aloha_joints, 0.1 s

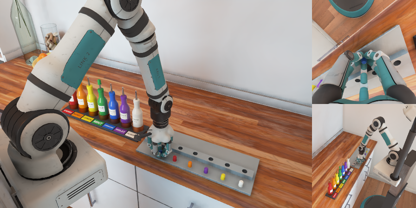R joints -2 41 122 0 17 -17, 475 16 26, 0 0 -100, 95 33 0, 12, tips 0 -14 147, 13 -4 147, 8 11 148, -8 11 147, -13 -4 147. Torso joints 861. Base. Camera -40 -514 774, 56 60 -57, 73 -69 -1
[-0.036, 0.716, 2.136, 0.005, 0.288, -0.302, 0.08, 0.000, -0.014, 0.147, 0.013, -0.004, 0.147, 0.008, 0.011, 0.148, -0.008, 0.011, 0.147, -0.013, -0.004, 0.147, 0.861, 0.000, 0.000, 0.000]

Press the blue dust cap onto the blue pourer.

[-0.036, 0.716, 2.137, 0.005, 0.287, -0.301, 0.00, 0.000, 0.002, 0.136, -0.008, 0.002, 0.132, -0.006, -0.008, 0.132, 0.006, -0.008, 0.131, 0.008, 0.003, 0.132, 0.861, 0.000, 0.000, 0.000]
